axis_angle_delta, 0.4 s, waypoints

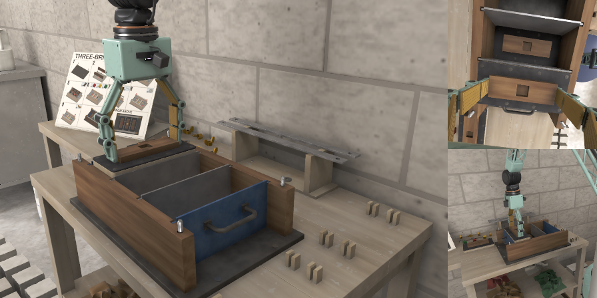R 648 95 138, -1 0 -100, -99 10 1, 149. Base. Camera 164 -610 448, 68 65 -35, 69 -73 -2

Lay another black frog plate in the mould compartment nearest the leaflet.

position: 0.0 0.0 -0.9; rotation: 0.09 -1.00 0.02 0.1; gripper: 14.1
base: 0.0 0.0 0.0
